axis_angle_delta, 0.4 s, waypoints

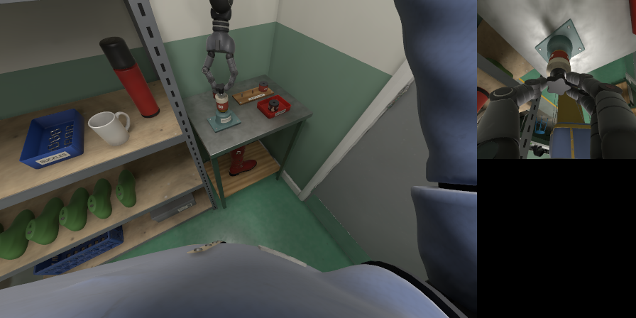R 763 172 1022, -34 4 -94, -4 -100 -2, 33, tips 0 -27 176, 15 27 178, -15 30 178. Base. Camera 129 8 1394, 57 8 -82, 13 -99 0

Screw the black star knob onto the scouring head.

position: 0.0 0.0 -0.3; rotation: 0.10 -0.09 -0.99 0.5; gripper: 1.8; thumb: 0.0 2.1 -0.7; index: 0.0 -1.6 -0.6; middle: 0.0 -1.9 -0.6
base: 0.0 0.0 0.0
